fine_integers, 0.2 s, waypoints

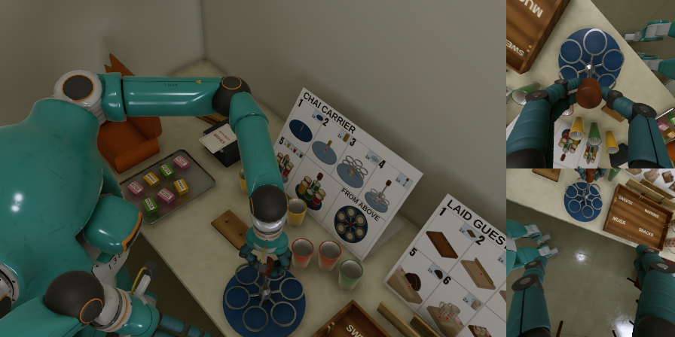R 306 -206 1109, 33 26 -91, 90 -38 22, 126, tips 0 -75 146, 12 74 147, -12 74 147. L 457 26 929, 0 0 -100, -100 9 0, 24, tips 0 20 144, 12 -21 146, -12 -20 146. Base. Camera 476 -507 1894, -6 64 -76, 99 11 1
30555,-20625,110868,-25080,-17303,-6707,12610,0,-7488,14559,1152,7364,14674,-1151,7364,14674,45708,2585,92899,-21146,23231,-90,2376,0,2037,14436,1151,-2096,14641,-1151,-2002,14604,0,0,0

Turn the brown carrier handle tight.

30561,-20630,110867,-25080,-17302,-6708,12610,0,-7487,14559,1151,7360,14675,-1151,7360,14675,45605,2557,92706,-20888,23559,-9,909,0,-300,13369,1151,12,13913,-1152,-115,13917,7,-18,0
